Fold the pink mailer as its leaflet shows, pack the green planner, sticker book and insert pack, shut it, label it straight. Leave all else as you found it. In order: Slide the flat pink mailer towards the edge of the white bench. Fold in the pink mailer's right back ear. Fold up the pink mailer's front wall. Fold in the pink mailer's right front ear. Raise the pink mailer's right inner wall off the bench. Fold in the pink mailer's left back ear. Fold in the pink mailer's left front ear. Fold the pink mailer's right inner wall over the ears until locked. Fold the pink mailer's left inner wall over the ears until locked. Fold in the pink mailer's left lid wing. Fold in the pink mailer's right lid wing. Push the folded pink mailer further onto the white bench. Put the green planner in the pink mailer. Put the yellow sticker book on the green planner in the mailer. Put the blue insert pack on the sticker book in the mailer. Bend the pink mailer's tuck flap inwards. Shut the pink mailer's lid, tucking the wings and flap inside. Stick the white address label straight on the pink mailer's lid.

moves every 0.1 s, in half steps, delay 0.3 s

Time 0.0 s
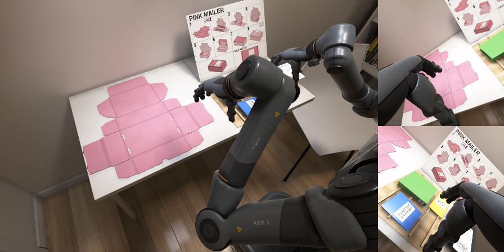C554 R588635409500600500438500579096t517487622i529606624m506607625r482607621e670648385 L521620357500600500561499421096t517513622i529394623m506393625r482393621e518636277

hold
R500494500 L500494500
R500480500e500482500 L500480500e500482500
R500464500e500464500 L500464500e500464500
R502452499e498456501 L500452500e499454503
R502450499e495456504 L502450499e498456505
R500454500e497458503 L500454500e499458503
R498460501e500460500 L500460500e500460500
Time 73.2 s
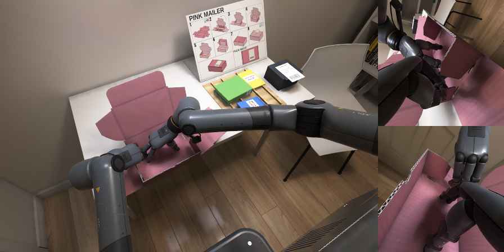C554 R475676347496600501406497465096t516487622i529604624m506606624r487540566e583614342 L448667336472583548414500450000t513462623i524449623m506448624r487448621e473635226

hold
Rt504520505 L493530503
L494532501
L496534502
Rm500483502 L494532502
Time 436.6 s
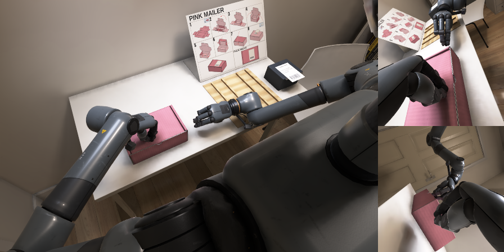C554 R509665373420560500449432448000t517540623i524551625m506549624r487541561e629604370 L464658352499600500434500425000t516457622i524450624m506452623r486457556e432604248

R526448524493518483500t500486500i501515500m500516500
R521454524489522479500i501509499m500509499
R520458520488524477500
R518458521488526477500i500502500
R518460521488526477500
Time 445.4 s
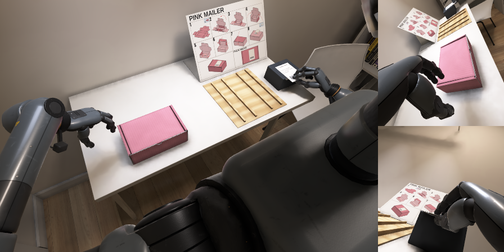C554 R619661434420541543478412541001t517541623i524555625m506562625r487540563e652611338 L428640343502600503439504421060t517492624i527415625m506415625r487460567e429589238

R502474499r500500497
R503464497t500504498i500494498m500501500
R509454490t501505498m500499500r500501498
R510450483t501503499m500499500
R511446480i500496499r500501499
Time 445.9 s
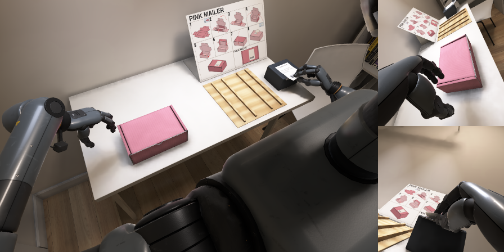C554 R619657434420541543477412542000t517543622i524554625m506558623r487540559e654608337 L428640343502600503439504421060t517492624i527415625m506415625r487460567e429589238

R512446477503500501500r500502499
R517446469
R521448463
R518458466500498500500
R513470475t501506498m500498499
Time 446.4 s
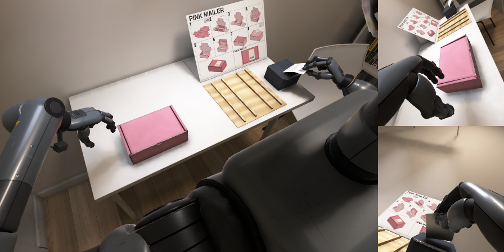C554 R622643429420541544478412541000t516542623i524554625m506559623r486542557e662597330 L428640343502600503439504421060t517492624i527415625m506415625r487460567e429589238

R505484487t501505499
Rt501504499m500499500
hold
hold
R502500499
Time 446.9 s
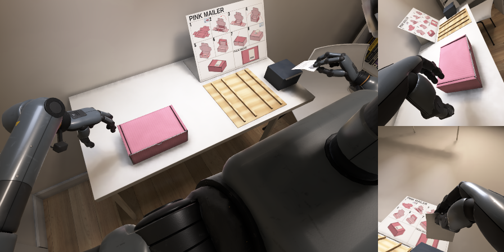C554 R625635422420541543477412541000t516542623i524554625m506558623r486543557e666586324 L428640343502600503439504421060t517492624i527415625m506415625r487460567e429589238

hold
R502500499
R504500498
R504500498
hold
hold
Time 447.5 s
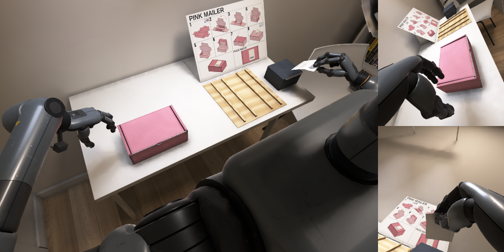C554 R626635422419541543477412541000t516542623i524554625m506559624r486543557e666586324 L428640343502600503439504421060t517492624i527415625m506415625r487460567e429589238

R479500492e502492495
R451500482m500498499e504492485
R423496479499502498500e506492478
R405494476e505494476
R396492476499502498500
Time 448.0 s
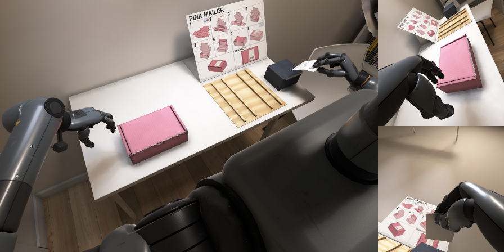C554 R624635421419541543477412541000t516542623i524554625m506559624r486543557e666585323 L428640343502600503439504421060t517492624i527415625m506415625r487460567e429589238

R396492476
R396492476498504501500t501505498i500495498m500497498
R395490474499506503500t502506498
R395492474500508504500e485560470
R395494474499510507500i500494498e475578467
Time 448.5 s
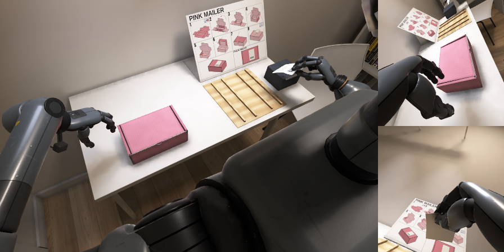C554 R599634414421542544477412543000t516542623i524554625m506558623r486543557e667586317 L428640343502600503439504421060t517492624i527415625m506415625r487460567e429589238

R395494474500512509500e459596461
R397494473501514513500
R397496473502514514500
R396498471502514514500
R395498469501514513500
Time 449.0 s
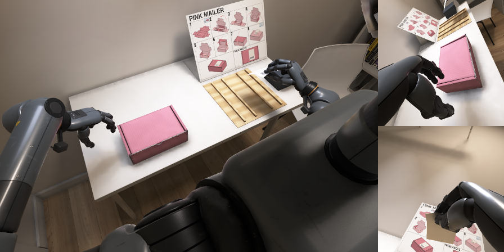C554 R570632408422538551486412545000t517542623i524554625m506557622r486543557e661606307 L428640343502600503439504421060t517492624i527415625m506415625r487460567e429589238

R395500469501514513500
R397502469501512513500
R398502466503510512500t501505498i500495498
R399504463502506510500t501504499i500496499m500499500
R403506462502504506500
